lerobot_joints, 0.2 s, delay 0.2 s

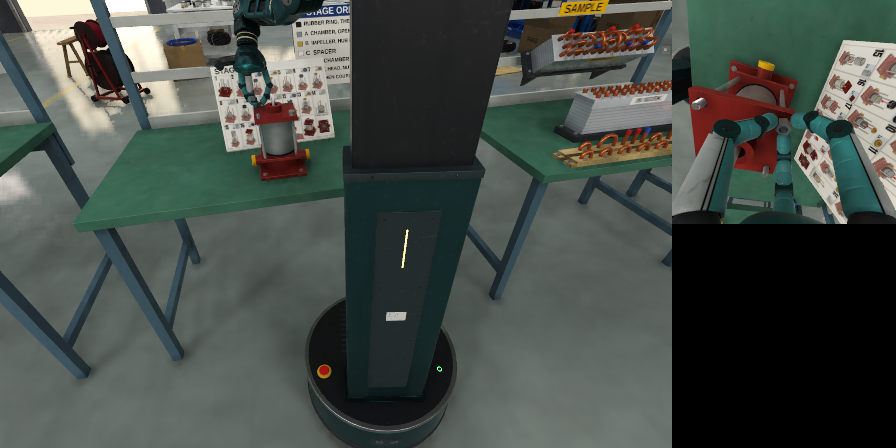R joints -43 53 32 28 -112 49, 418 382 992, 3 0 -100, 100 -3 3, 19, tips 0 -18 152, 16 9 152, -15 9 153. Torso joints 823. Base. Camera -659 124 1328, 79 2 -62, 0 -100 -3
{"j1.pos": -43.5, "j2.pos": 53.0, "j3.pos": 32.4, "j4.pos": 28.0, "j5.pos": -111.9, "j6.pos": 49.4, "grip.pos": 13, "thumb_x.pos": 0.0, "thumb_y.pos": -17.7, "thumb_z.pos": 152.4, "index_x.pos": 15.8, "index_y.pos": 9.1, "index_z.pos": 152.3, "middle_x.pos": -15.3, "middle_y.pos": 8.8, "middle_z.pos": 152.8, "t1.pos": 823.4, "forward.pos": 0.0, "left.pos": 0.0, "turn_left.pos": 0.0}

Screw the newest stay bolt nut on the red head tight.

{"j1.pos": -43.4, "j2.pos": 52.9, "j3.pos": 32.7, "j4.pos": 28.1, "j5.pos": -112.0, "j6.pos": 49.5, "grip.pos": 0, "thumb_x.pos": 0.0, "thumb_y.pos": -9.6, "thumb_z.pos": 150.6, "index_x.pos": 8.1, "index_y.pos": 4.5, "index_z.pos": 149.9, "middle_x.pos": -5.4, "middle_y.pos": 3.5, "middle_z.pos": 149.7, "t1.pos": 823.4, "forward.pos": 0.0, "left.pos": 0.0, "turn_left.pos": 0.0}
